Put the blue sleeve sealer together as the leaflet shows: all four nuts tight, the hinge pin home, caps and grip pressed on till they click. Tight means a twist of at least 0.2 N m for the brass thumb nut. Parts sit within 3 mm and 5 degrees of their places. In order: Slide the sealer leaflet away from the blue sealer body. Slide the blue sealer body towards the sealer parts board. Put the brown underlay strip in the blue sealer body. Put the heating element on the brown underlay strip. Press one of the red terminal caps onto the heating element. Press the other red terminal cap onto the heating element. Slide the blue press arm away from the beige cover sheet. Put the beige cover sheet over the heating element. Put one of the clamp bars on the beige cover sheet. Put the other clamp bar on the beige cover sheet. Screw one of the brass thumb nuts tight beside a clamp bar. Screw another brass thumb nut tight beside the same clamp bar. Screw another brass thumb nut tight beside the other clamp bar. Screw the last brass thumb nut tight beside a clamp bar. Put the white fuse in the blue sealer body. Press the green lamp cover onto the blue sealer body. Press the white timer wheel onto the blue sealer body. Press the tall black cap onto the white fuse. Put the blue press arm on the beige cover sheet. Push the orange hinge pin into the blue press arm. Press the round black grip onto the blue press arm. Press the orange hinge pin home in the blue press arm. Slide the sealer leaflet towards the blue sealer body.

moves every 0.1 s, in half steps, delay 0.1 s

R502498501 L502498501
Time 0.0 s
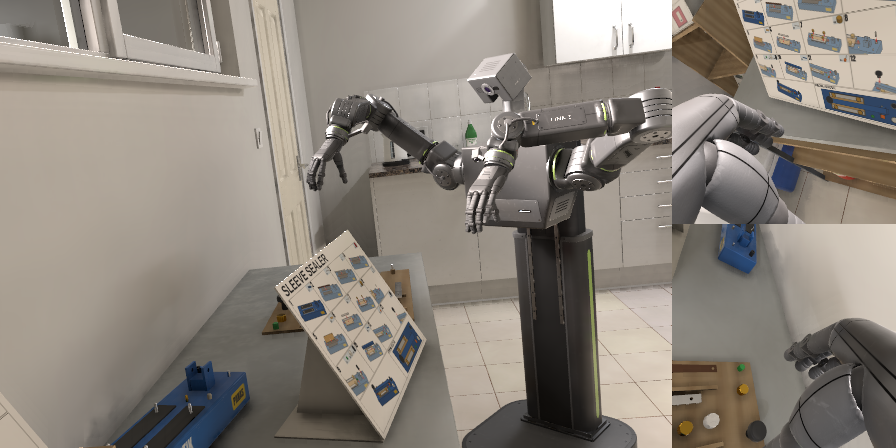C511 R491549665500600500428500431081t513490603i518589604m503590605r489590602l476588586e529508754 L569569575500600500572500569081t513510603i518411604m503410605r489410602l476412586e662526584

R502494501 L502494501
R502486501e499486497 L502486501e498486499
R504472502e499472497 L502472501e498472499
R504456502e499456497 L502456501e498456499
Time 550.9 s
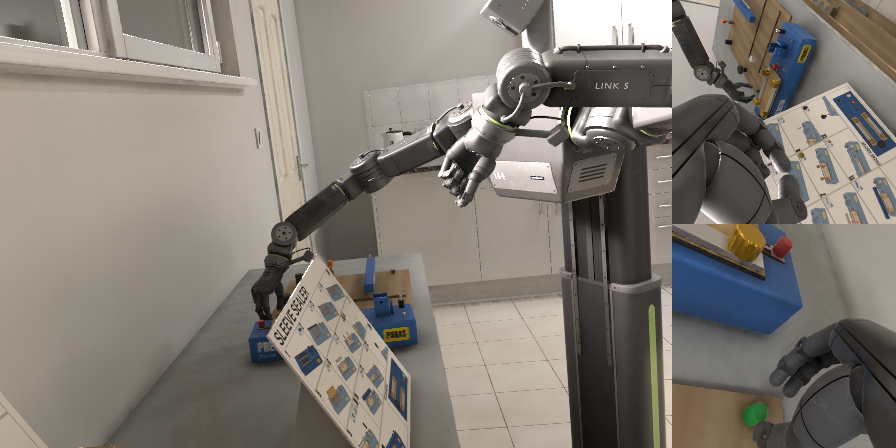C511 R445624630500600500443500418026t513520604i520559605m505559605r492534555l482533550e519545672 L540542481447582478508479403000t515469591i516452592m506463562r492466556l482467550e636509461

R502522502t500504500i500496500m500495500
Rt500503500i500496500m500495500
Rt500503500i500496500m500495500
Rt500503500i500496500m500495500
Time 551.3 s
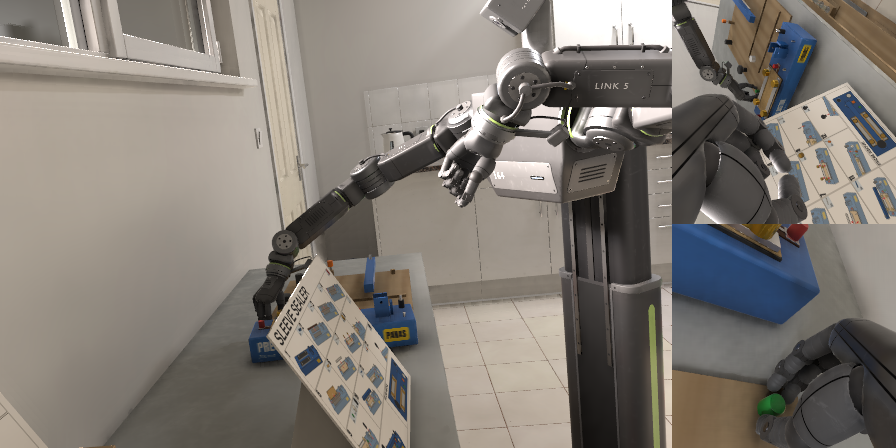C511 R445628630500600500443500418016t513525604i520554605m505552605r492534555l482533550e519549669 L540542481447582478508479403000t515469591i516452592m506463562r492466556l482467550e636509461

Rt500504500i500496500m500495500
Rt500504500i500496500m500495500
Rt500499500m500500499
Rt500504498i500499499m500498498l500500499
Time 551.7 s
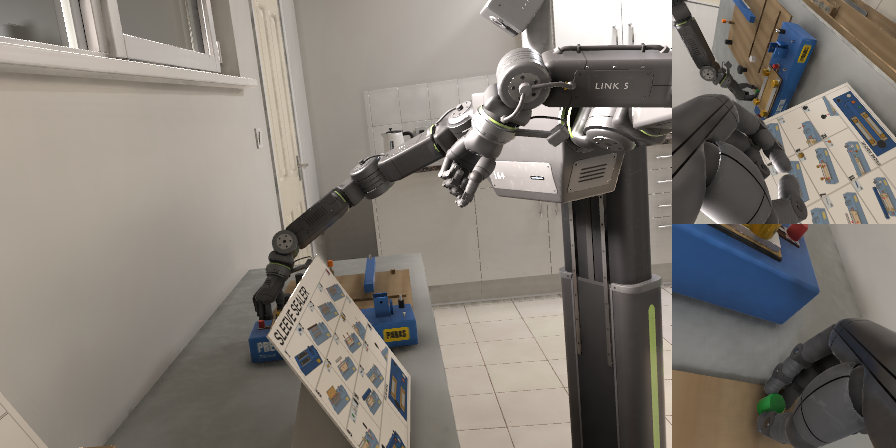C511 R445628630500600500443500418011t513526605i520550606m505549606r492534555l482533550e519549669 L540542481447582478508479403000t515469591i516452592m506463562r492466556l482467550e636509461

Rt501508498i500498499m500497498r500500498l500500498
R502496500t501508498i500499499m500497499
R502482500t500505499m500498500r500500498l501500498
R502464500r500500498l501500498
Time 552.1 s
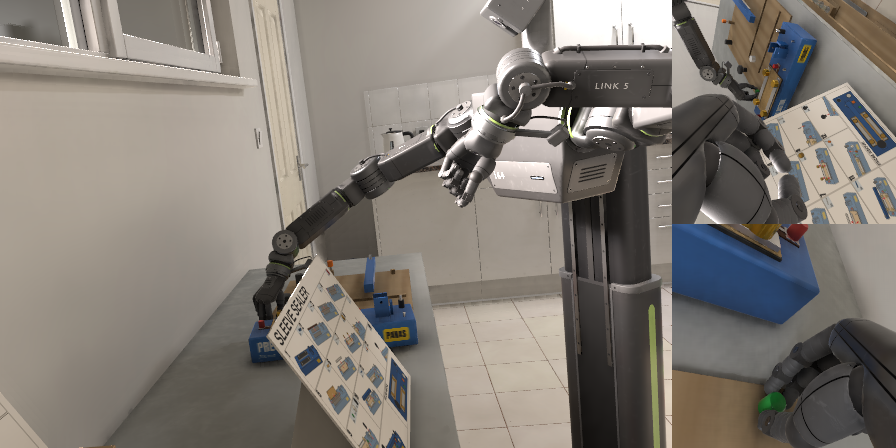C511 R446628630500600500443500418010t513528604i520551605m505549605r492534553l482533549e519549669 L540542481447582478508479403000t515469591i516452592m506463562r492466556l482467550e636509461

R502434502i499497499m500497499r500500498
R504410500r500500498l500500498e504444536
R513388492500498500500
R528384479500494500500t501506498r499501498l500501499
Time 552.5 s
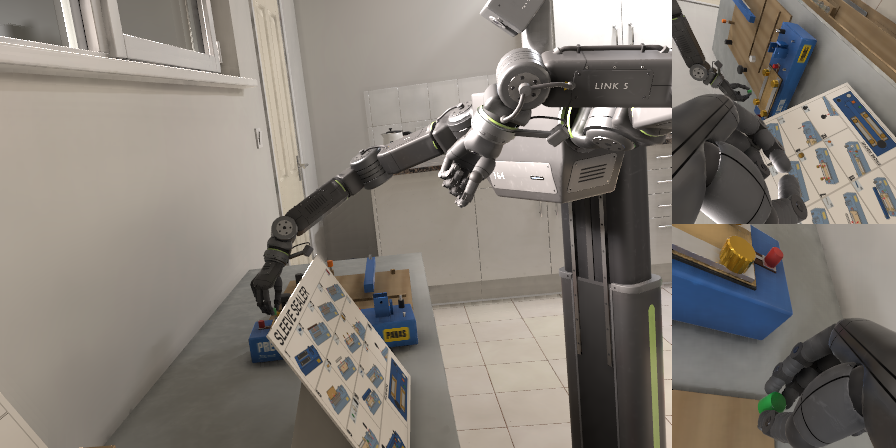C511 R445616630499600500443500418010t513527604i520551605m505549606r492534551l483533546e520543674 L540542481447582478508479403000t515469591i516452592m506463562r492466556l482467550e636510461

R555410455500486500500t501507498i499496499m500496498l500501499
R581444434500478500500l500501499
R601476418500472498500r500501498l500501499
R609490413498470498500l500501499
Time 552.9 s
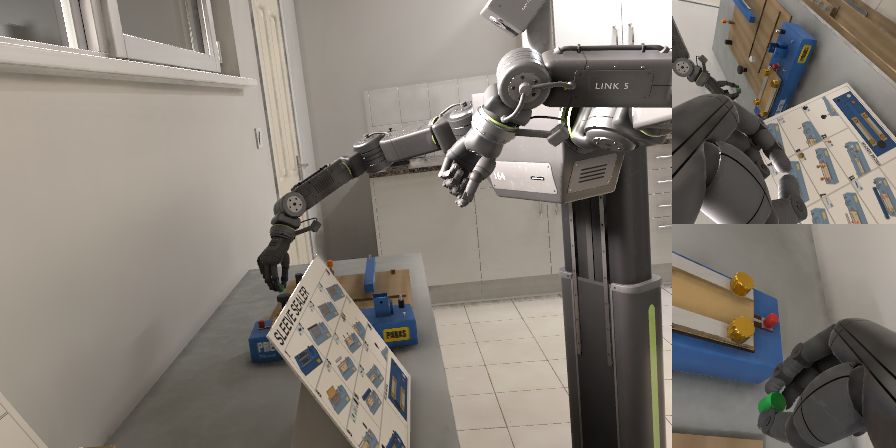C511 R455602622499600501450500413009t513528604i520551605m505548605r491535550l482534545e523534681 L540542481447582478508479403000t515469591i516452592m506463562r492466556l482467550e636510461

R609498411498470498500e502494504
R610500411498470498500e498496498
R610500409500470498500e491502489
R610500409500470498500e486506483
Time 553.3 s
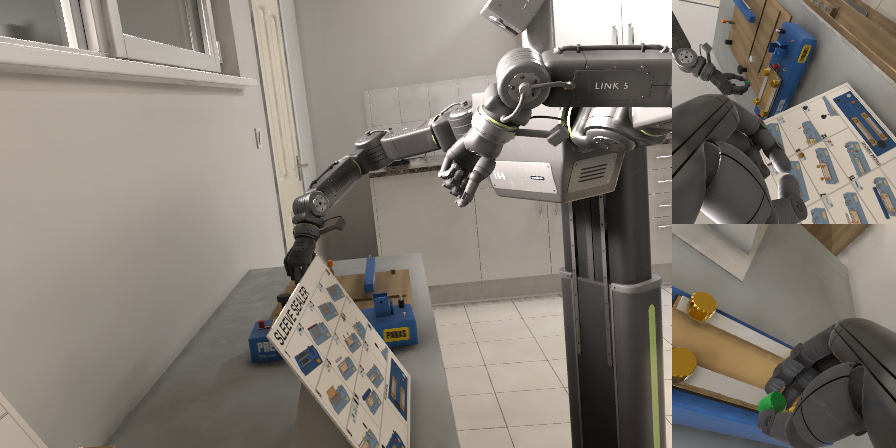C511 R473602607499600500466500406009t513528604i519551605m505548605r492536548l482535544e524532683 L540542481447582478508479403000t515469591i516452592m506463562r492466556l482467550e636509461

R610498409500470498500
R608502411500470498500
R599512420500472498500
R583526434498478498500
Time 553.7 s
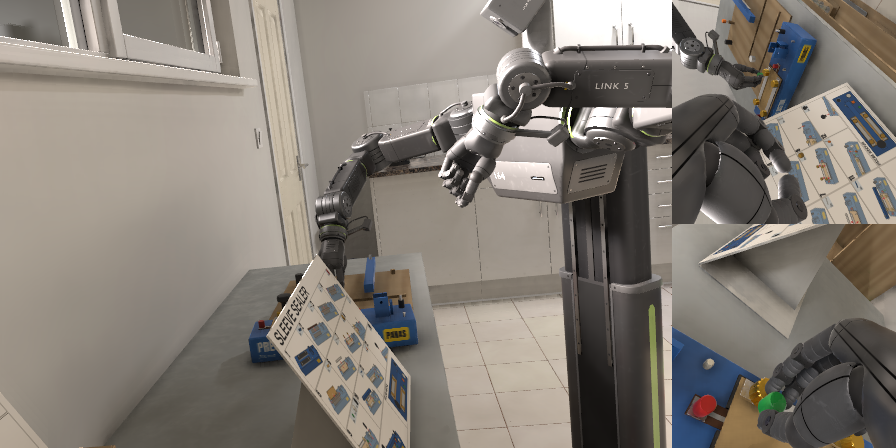C511 R492602591499600500483500402009t513528604i519551605m505548605r492536548l482535544e522533680 L540542480447582478508479403000t515469591i516452592m506463562r492466556l482467550e636510461

R553538458498486498500
R528542479
R509532495
hold
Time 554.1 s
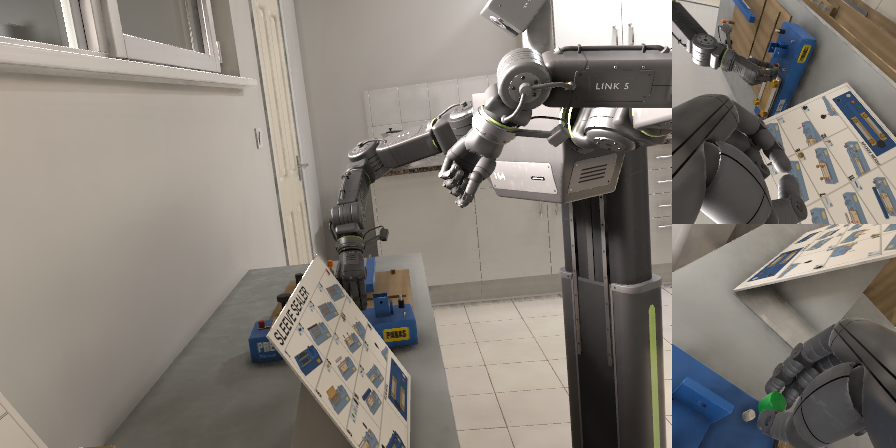C511 R501608584500600500491500400009t513528604i519551605m505548605r492536548l482535544e519538675 L540542480447582478508479403000t515469591i516452592m506463562r492466556l482467550e636510461

hold
hold
hold
R502504500
R502510502
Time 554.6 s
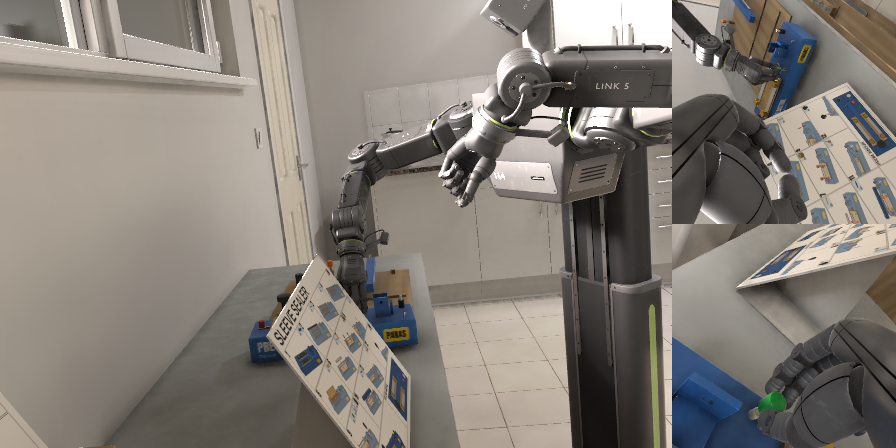C511 R501610584500600499491499400009t513528604i519551605m505548605r492536548l482535544e519539674 L540542480447582478508479403000t515469591i516452592m506463562r492466556l482467550e636510461

R502514502
R500514502t499506499i500496499m500497499
R500510500
R500506500
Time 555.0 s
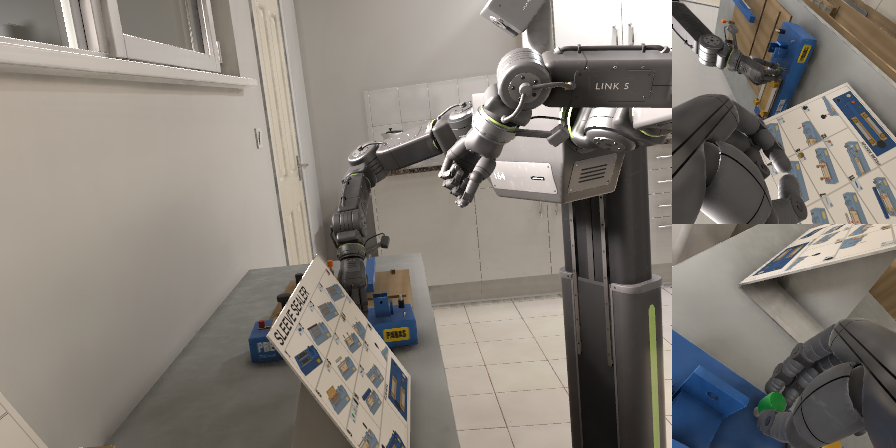C511 R501612584500600499491499400009t513527604i520550605m505548605r492536548l482535544e519540674 L540542480447582478508479403000t515469591i516452592m506463562r492466556l482467550e636510461

R502504500
R504504502
R504506504t501507498i499497499
R502506504
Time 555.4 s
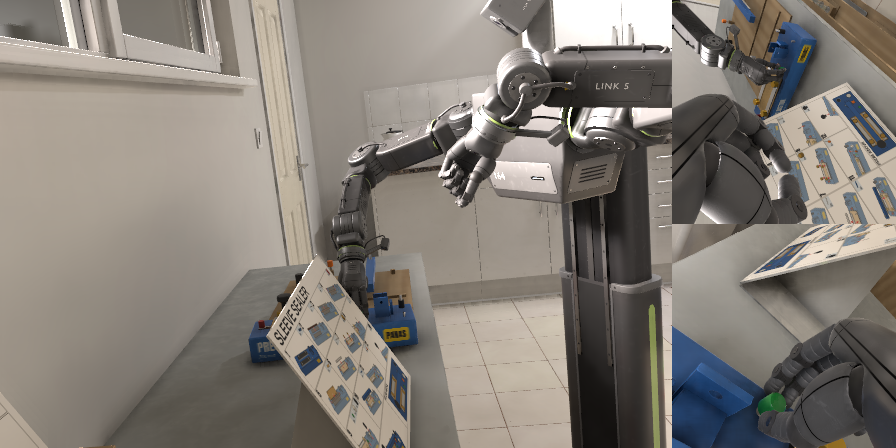C511 R501613584500600499491499400009t512527605i520550605m505549605r492536548l482535544e519540674 L540542480447582478508479403000t515469591i516452592m506463562r492466556l482467550e636510461

R500506502
R500504500
R500504500
R502504502
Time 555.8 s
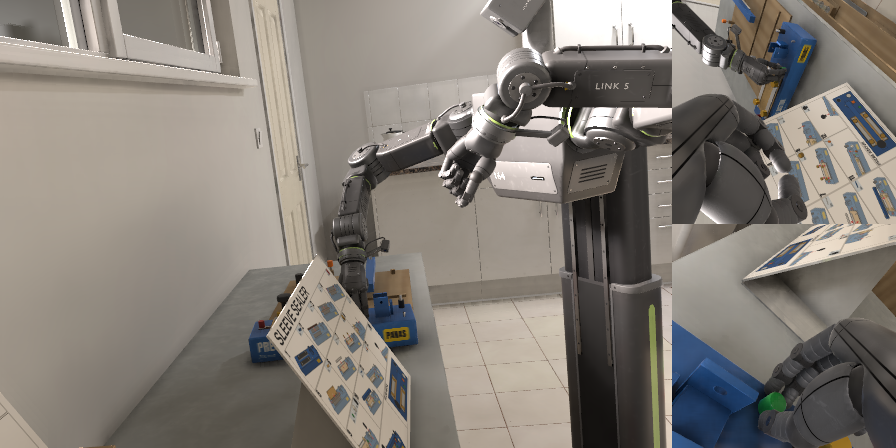C511 R501614584500600499491499400009t512528604i520550605m505549605r492536548l482535544e519541673 L540542480447582478508479403000t515469591i516452592m506463562r492466556l482467550e636510461

R502506502
hold
hold
R502504502
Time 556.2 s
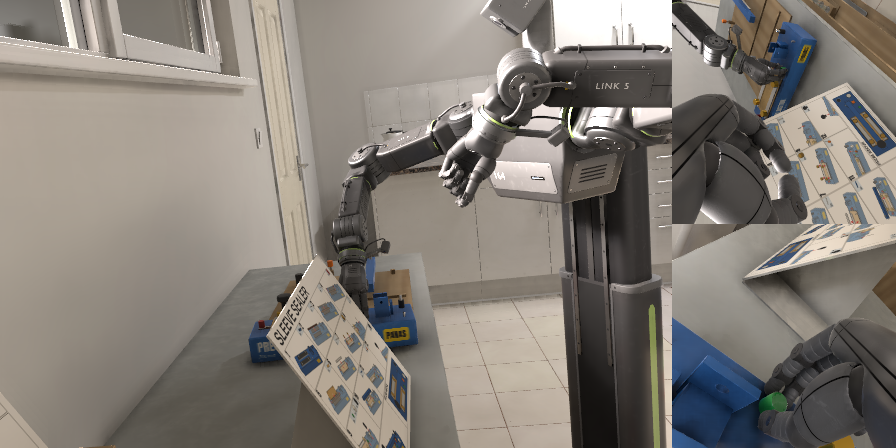C511 R501615584500600499491499400009t512528604i520550605m505548605r492536548l482535544e519541673 L541542480447582478508479403000t515469591i516452592m506463562r492466556l482467550e636510461

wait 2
R502498502
hold
Rt502507498
hold
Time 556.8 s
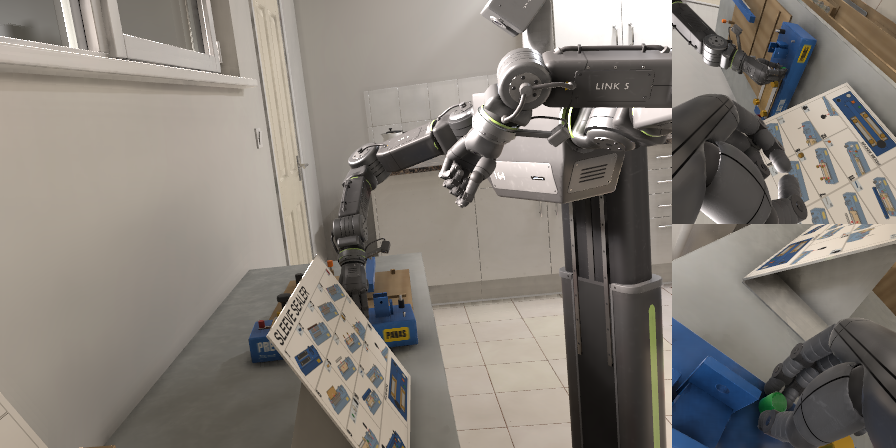C511 R501615584500600499491499400009t512528604i520550605m505548605r492536548l482535544e519541673 L540542480447582478508479403000t515469591i516452592m506463562r492466556l482467550e636510461

Rt502506498
R502502500t500503499i500498499m500499499
Rt499500500i500500499m500501500
R502504500t499499500i500501500
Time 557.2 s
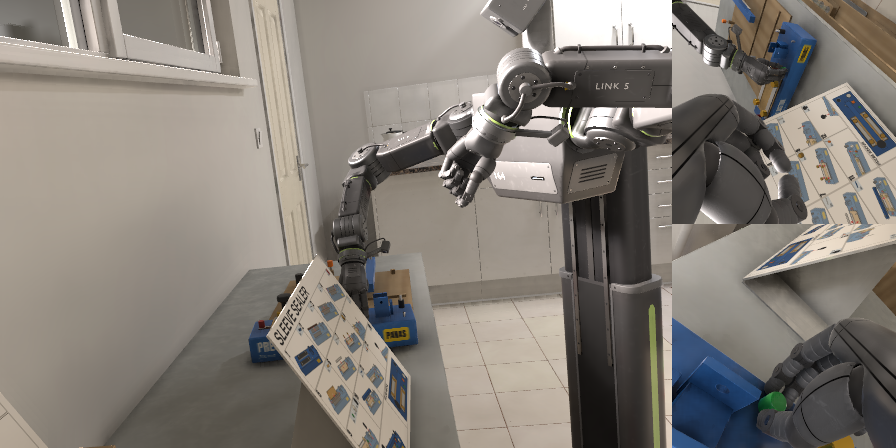C511 R501615584500600499491499400009t514528604i520550605m505548605r492536548l482535544e519541673 L540542480447582478508479403000t515469591i516452592m506463562r492466556l482467550e636510461

Rt499498500i500502500m500502500
Rt500498500i500503501m500503500
Rt500498500
Rt500497500i500501500
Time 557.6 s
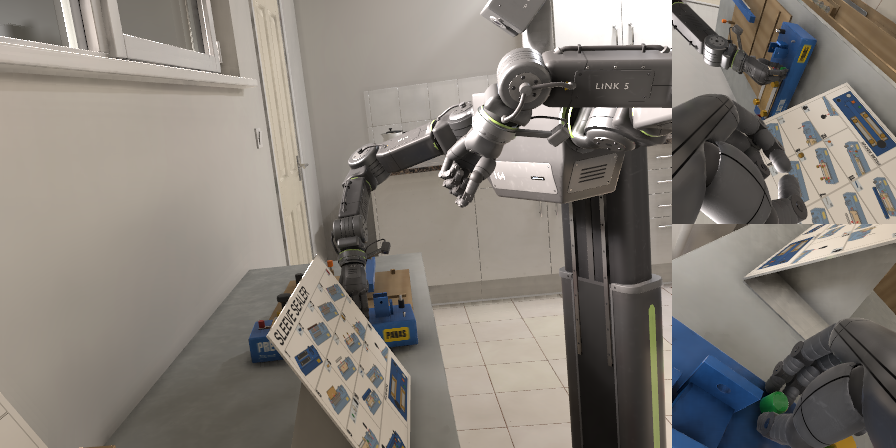C511 R501615584500600499491499400013t513526604i520552605m505550605r492536548l482535544e519541673 L540542480447582478508479403000t515469591i516452592m506463562r492466556l482467550e636510461

hold
hold
R500498502
R502492502
R502486502
